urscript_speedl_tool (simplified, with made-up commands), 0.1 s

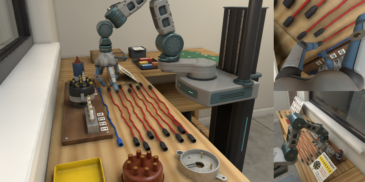R -151 376 1097, -1 100 3, -91 1 -40, 19, tips 0 -19 158, 124 0 138, 0 19 158, -124 0 138. Base. Camera 1283, -1 36 93, 100 2 0

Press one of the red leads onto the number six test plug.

speedl(in_tool([0.005, -0.012, 0.073, 0.00, 0.00, -0.05]), a=5)
rq_move(226)
set_thumb([0.000, 0.000, 0.000])
set_index([0.000, 0.000, 0.000])
set_middle([0.000, 0.000, 0.000])
set_ring([0.000, 0.000, 0.000])
set_base([0.000, 0.000, 0.00])
